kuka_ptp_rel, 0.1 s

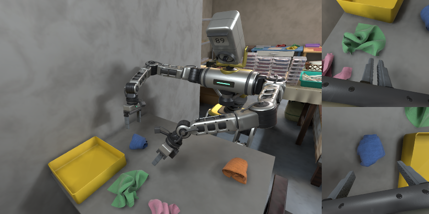R joints 115 59 -120 90 100 -70 -80, 512 -346 146, 20 6 -98, 94 28 20, 100. L joints 90 8 -103 66 82 -40 -13, 611 -70 99, 45 -43 -78, -89 -31 -34, 10. Torso joints 356. Base. Camera 943 330 637, -63 -63 -45, -68 73 -8

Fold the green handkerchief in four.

R: PTP_REL {A1 -0.34, A2 0.18, A3 1.24, A4 -0.13, A5 -0.23, A6 -0.97, A7 -0.03}
L: PTP_REL {A1 0.08, A2 0.02, A3 0.30, A4 -0.02, A5 0.06, A6 -0.32, A7 -0.15}
SET_torso({t1 -4.0})
